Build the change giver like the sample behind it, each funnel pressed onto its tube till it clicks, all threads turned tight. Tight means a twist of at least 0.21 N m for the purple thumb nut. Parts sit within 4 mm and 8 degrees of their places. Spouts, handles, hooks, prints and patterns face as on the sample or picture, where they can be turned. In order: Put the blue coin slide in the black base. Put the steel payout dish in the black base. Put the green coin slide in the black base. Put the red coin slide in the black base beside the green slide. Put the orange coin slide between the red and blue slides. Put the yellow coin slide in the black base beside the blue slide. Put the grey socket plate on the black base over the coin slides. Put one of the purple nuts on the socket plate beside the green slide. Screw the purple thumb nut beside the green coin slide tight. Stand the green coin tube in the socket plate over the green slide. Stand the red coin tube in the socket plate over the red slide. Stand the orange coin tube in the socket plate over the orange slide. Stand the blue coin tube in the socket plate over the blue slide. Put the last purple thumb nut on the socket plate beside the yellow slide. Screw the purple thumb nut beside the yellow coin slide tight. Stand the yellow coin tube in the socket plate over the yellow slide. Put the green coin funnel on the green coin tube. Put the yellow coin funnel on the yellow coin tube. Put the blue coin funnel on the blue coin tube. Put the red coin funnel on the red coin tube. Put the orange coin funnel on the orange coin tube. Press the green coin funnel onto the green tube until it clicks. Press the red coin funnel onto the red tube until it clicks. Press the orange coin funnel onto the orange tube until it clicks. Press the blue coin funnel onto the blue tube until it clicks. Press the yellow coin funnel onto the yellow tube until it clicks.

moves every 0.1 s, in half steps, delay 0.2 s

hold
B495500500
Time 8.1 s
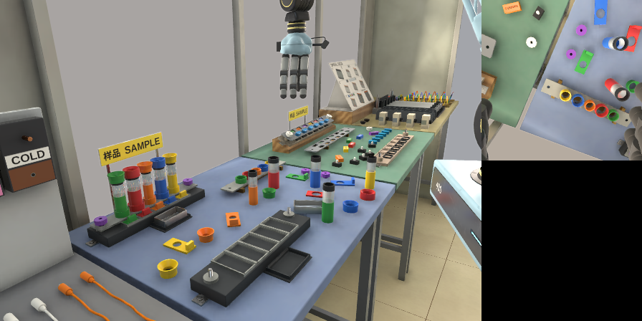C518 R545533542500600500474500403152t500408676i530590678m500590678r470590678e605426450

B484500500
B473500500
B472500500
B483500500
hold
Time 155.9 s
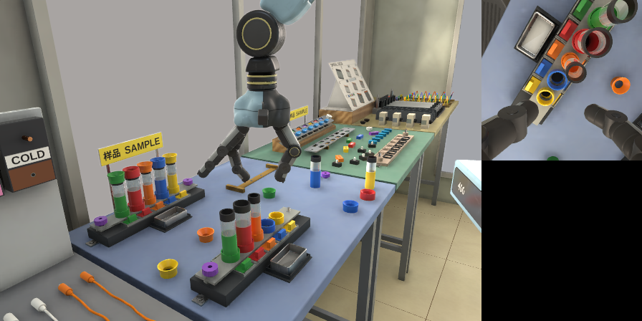C518 R509563426498600501400498510052t500461676i530623659m500536678r470620661e590415398

R561510612r500505496
R561510612
R561510610500500498500r500504496
R559510610
R559510610
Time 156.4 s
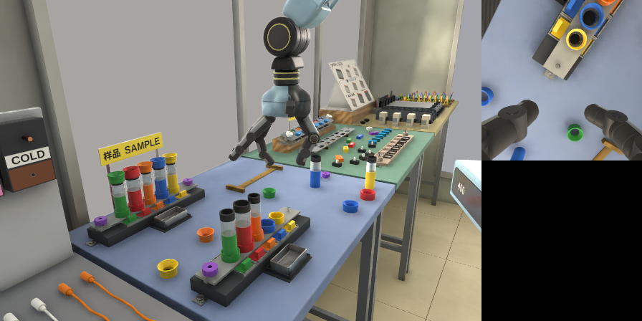C518 R525564454499600500400499510052t500461676i530624657m500536678r470623659e595414405

R559508612
R559510610
R559510610
R558512607
R553518600
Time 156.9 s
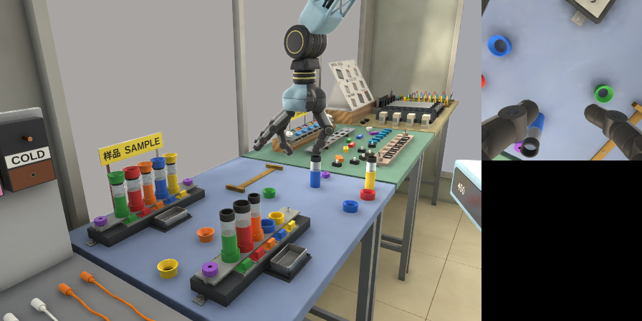C518 R541567482499600500400499510052t500461676i530624657m500536678r470625657e596417417

R548526588500502498500
R535534565
R523538541
R510526517
hold
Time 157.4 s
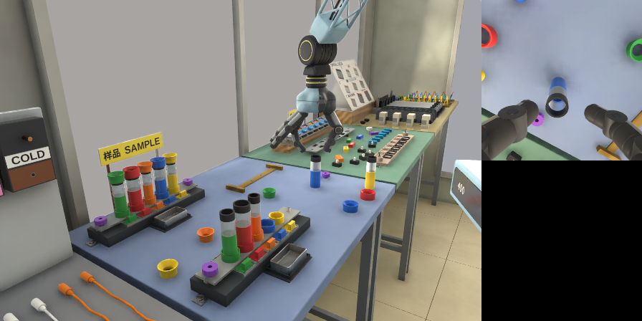C518 R554573503500600499401500510052t500461676i530624657m500536678r470625657e595422430

hold
hold
R500510500t500502500m500498500
R502520500t500505500m500495500
R502528499
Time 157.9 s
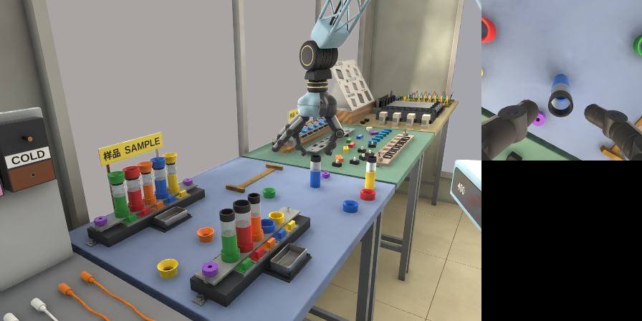C518 R554576505500600500401500510051t500461676i530624657m500536678r470625657e594423433

R502528500t500505500m500495500
R500524500t500505500m500495500
R500518500t500505500m500495500
R500510500t500505500m500495500
Rt500505500m500495500
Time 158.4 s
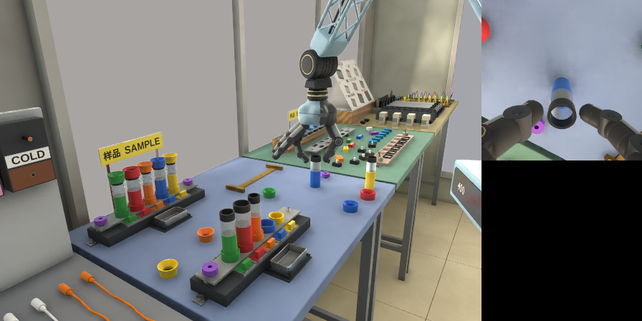C518 R555582505500600500401500510038t500468676i530624657m500530678r470625657e591425436

R500500500t500505500m500495500
Rt500505500m500495500
Rt500503499m500495498r500499501
R500496498t500511496i500495504m500482493r500495505
R496478491t500519493i500493506m500470487r500493506
R489456479t500522491i500493506m500467485r500493506
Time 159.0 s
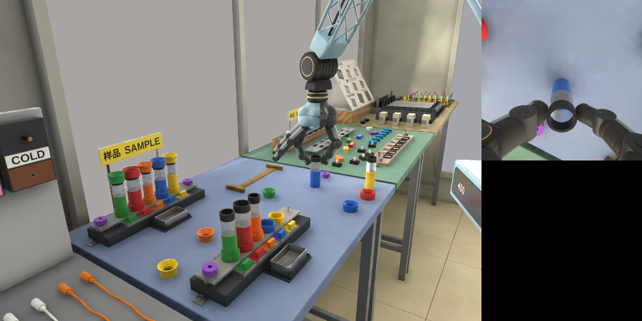C518 R555583504500600500401500510028t500473676i530624657m500525678r470624657e591426437

R474444448502498500500t500522491i500492506m500467485r500492506
R457448417i500492506r500492506
R446462396500498500500i500492506r500492506
R443474391498498500500i500492505r500492505
R443482389i500492505r500492505
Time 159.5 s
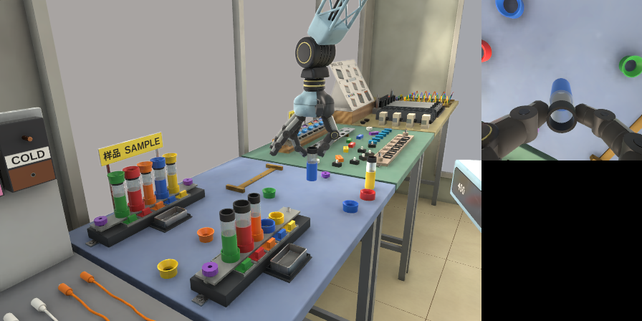C518 R550573495500600501400500509025t500474675i530614665m500523677r470615665e594420427

R443484389498498500500i500492505r500492505
R441484388500496502500i500492505r500492504
R441486388
R441484388
R444486387498498500500i500499500r500495502
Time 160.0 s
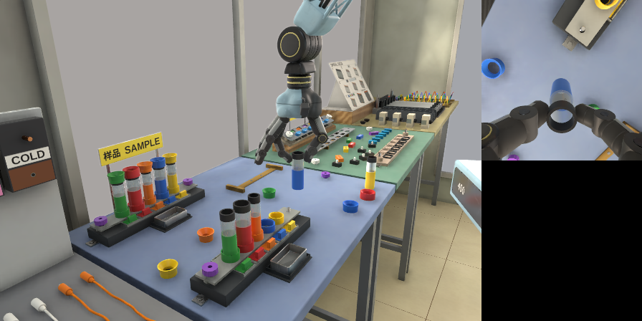C518 R533568464500600501400500507025t500475675i530602674m500523677r470601674e595416412

R443486389
R443488391498498501500
R446492396i500498501r500498501
R451500405498498501500
R463516427
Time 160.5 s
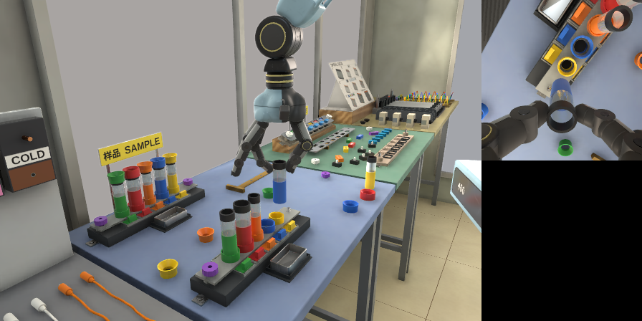C518 R517564436499600501400499506025t500475675i530599675m500523677r470596676e594414402

R475528452500498502500
R487522478
R496508493
hold
hold
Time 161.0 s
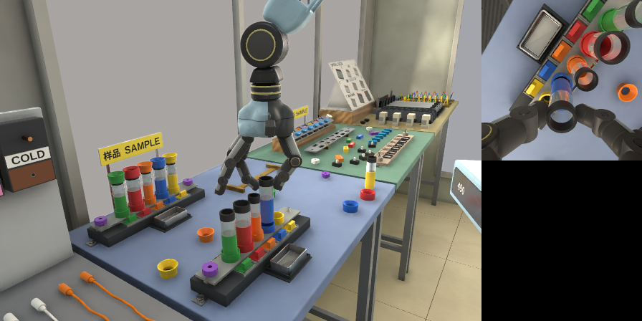C518 R510568423499600501400499505025t500475675i530597676m500523677r470595676e588415398

R500508500
R498516500
R498522500
R500522500
R502520500
